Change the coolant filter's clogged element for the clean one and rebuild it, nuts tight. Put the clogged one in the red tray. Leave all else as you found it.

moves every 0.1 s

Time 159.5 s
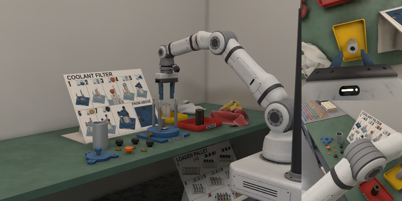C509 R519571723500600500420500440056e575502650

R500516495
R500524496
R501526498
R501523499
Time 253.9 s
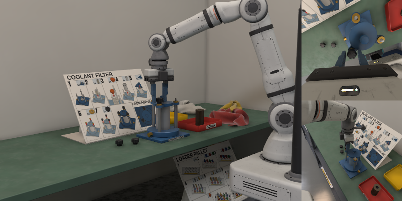C509 R508558625500600500591500542036e592472598

hold
R500500500500500500464
hold
hold
hold
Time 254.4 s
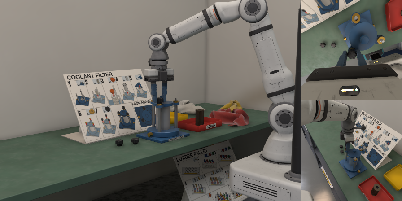C509 R508558625500600500591500542026e592472598

hold
hold
R500500500500504500500
R500500500500523500500
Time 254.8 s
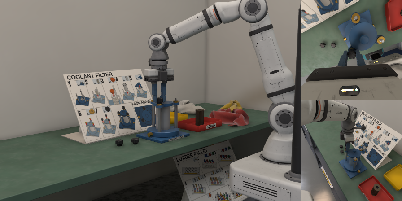C509 R508558625500600500591500541025e592472598

R500500500500544500500
R500500500500555500500
R500500500500557499500
R500500500500558499500
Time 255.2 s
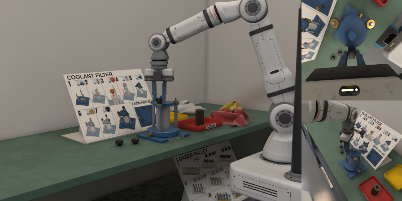C509 R508558625500600500596500473025e592472598

R500500500500559499500
R500500500500558499500
R499500500499558499500
R499500500499558499500
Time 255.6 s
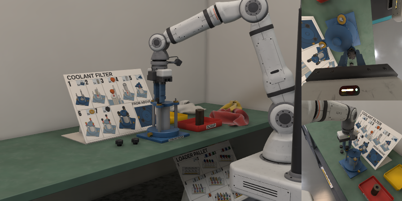C509 R508558625499600501546501411025e593472598

R499500500499558499500
R499500500499558499500
R499500500499559499500
R499500500499559499500
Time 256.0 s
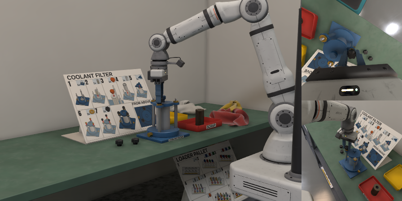C509 R508559625500600501466501406025e593472598

R499500500499558499500
R499500500499558499500
R499500501499558500500
R499500501499558500500
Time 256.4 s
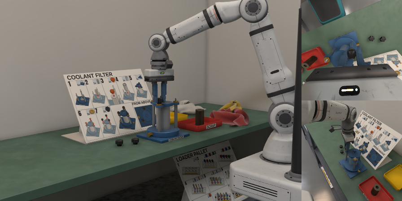C509 R508559625500600501408500460025e592472598

R500500501499557500500
R500500501499551500500
R500500501499544500500
R500500501499536500500
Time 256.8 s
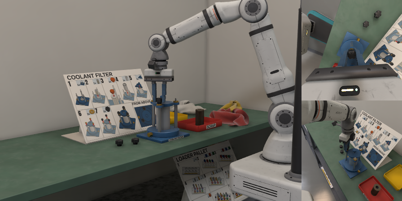C509 R508559625500600501405500530025e592472598

R500500501499530500500
R500500501499525500500
R500500501499521500500
R500500501499514500500
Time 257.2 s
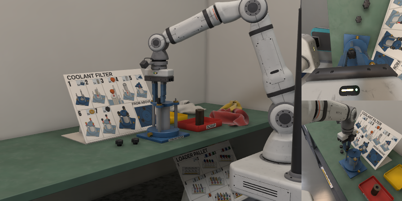C509 R508559625500600501421500561025e592472598

hold
hold
R500500501499502500513
hold
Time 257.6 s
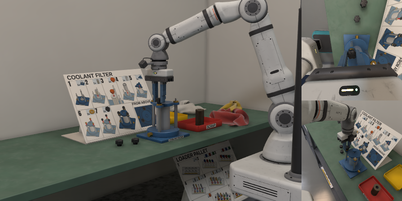C509 R508559625500600501423500564025e592472598

hold
hold
R500498499
R500491499
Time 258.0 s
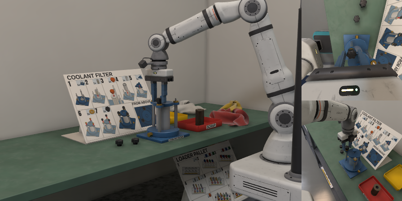C509 R508558625500600500424500565038e592472598

R500483500
R501478500
R499479499500497500500
R489484493500485500500
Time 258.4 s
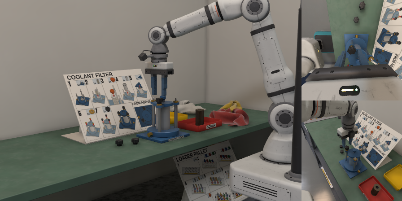C509 R508551625500600500424500564038e594471598

R477492486500472500500
R465503478500457500500
R459513474500447500500
R462527476500441501500
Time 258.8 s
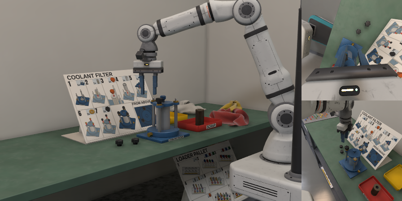C509 R495551617500600500401500515038e584475597

R469540480500440501503
R479550486499440501500
R486554490499441501500
R492556495500441501500
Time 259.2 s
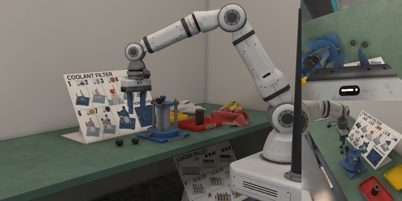C509 R485570611500600500423500436041e572481597

R495554497500443501500
R498544498500453501500
R499531499500467501500
R501515500500482500500
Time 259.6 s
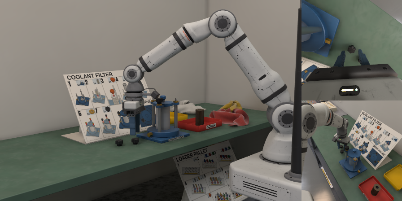C509 R483588610500600500479500402041e564485598

R501506500500493500500
hold
hold
R500499500
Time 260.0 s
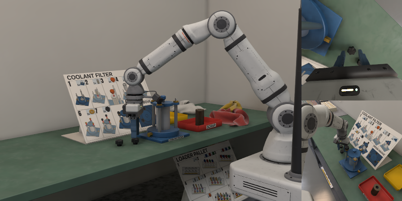C509 R484590610500600500485500401041e564486598

hold
R500503500500500500497
R500511500
R500515500
R501514500500501500500
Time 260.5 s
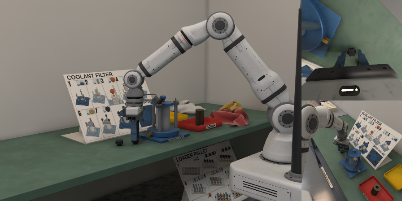C509 R483593610500600500485500401038e562487598

R501509500
hold
hold
hold
R500499500500500500479
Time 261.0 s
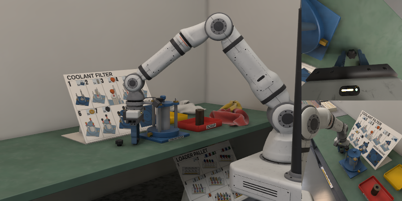C509 R484596610500600500484500401038e561487598

hold
hold
R500500500
hold
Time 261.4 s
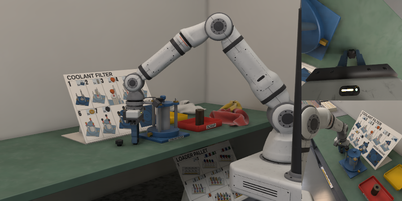C509 R484596610500600500484500401025e561487598

hold
R500500500500500500491
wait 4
R500489500500494500500
R500477500500487500500
R500458500500474500500
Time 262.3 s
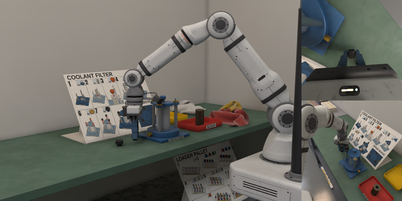C509 R484590610500600500496500400025e563486598

R500445501500462500500
R500435501500454500500
R501433501500451501500
R503434502500452501500
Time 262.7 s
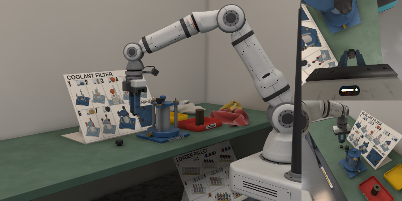C509 R484563610499600500557500418025e572480597

R505440504500455500500
R508455507500464500500
R511473510500472500500
R522487517500473500500
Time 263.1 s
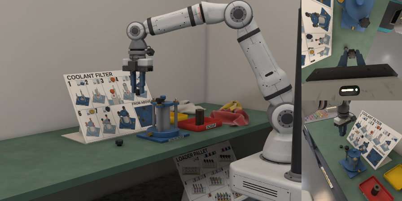C509 R488547614500600500589500455025e578477597

R533496526500468500500
R544499534500460500500
R551500539501454500500
R554500541501451501500
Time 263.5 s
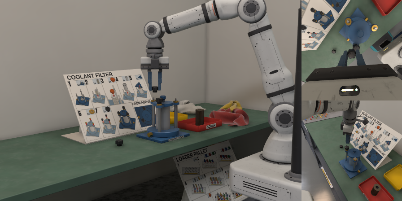C509 R507547628500600500599500511025e591472598

R553500541500452501500
R545502535500457500500
R535507528501464499500
R522515516501472499500
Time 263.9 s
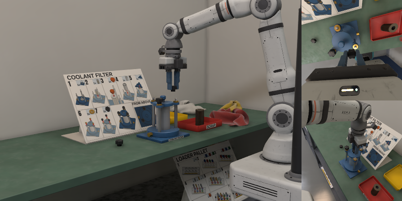C509 R524549641500600500578500563025e603469598

R511519508501479500500
R503514503500488500500
R500506501
hold
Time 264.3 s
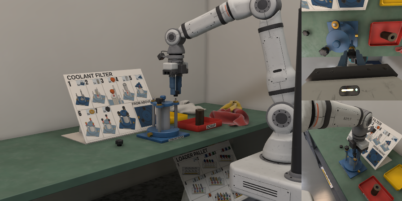C509 R525553642500600500568500574025e603469599

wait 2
R500501499
R500503499
R500505499
R500505500
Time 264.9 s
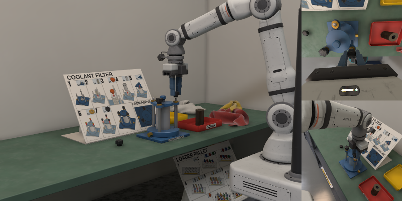C509 R525555642500600500568500573025e603469599

R500505500
R501504500
R500505500
R500505500
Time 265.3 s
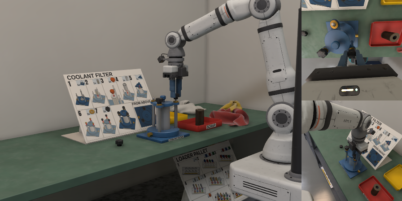C509 R525557642500600500568500573025e603469599

hold
hold
R500500500500500500500
hold
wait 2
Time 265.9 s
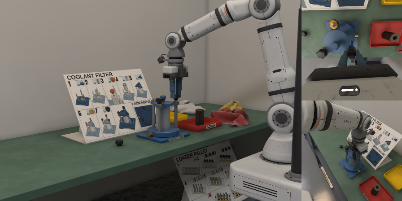C509 R525557642500600500568500574025e602469599

R500500500500523500505
R500501500500546500500
R500501500500558500500
R500501500500559500500
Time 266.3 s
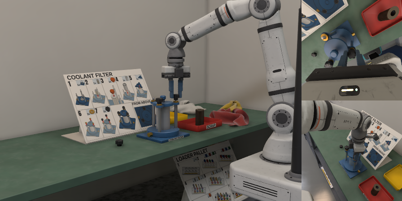C509 R525557642500600500598500521025e603469599

R500501500500559500500
R500501500500559499500
R500501500500559499500
R500501500500559499500
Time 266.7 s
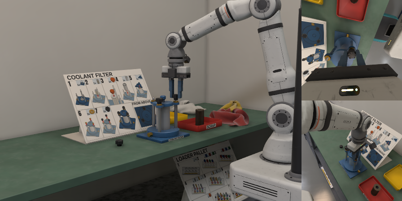C509 R526557642500600500581500442025e603469599

R499501500500559499500
R499501500499559499500
R499501500499559499500
R499501500499559499500
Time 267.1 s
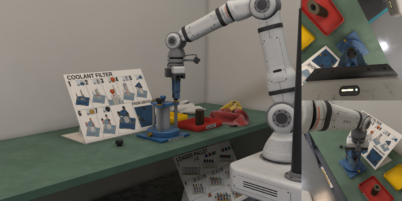C509 R526557642500600500512500401025e603469599

R499501500499559500500
R499501500500559500500
R499501500499559499500
R499501500499559500500
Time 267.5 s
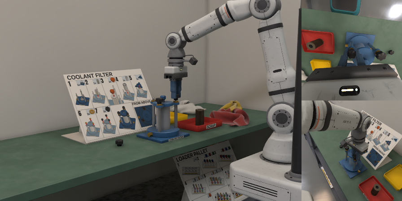C509 R526557642500600500435500424025e603469599

R499501500500559500500
R499501501500559500500
R499501501499559500500
R500501501499559499500
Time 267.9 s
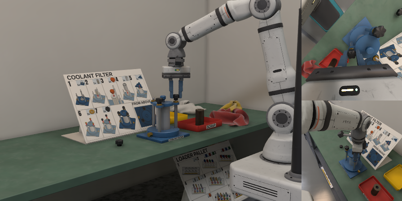C509 R526557642500600500400500497025e603469599

R500501501499559499500
R500501501500559499500
R500501501500559499500
R500501501500559499500
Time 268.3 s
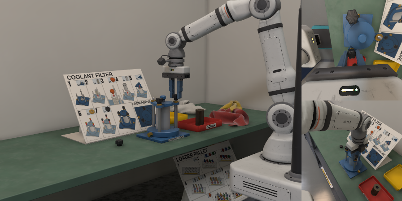C509 R525557642500600500431500572025e603469599

R500501501500559499500
R500501500500559499500
R500501500499559499500
R500501500499555499500
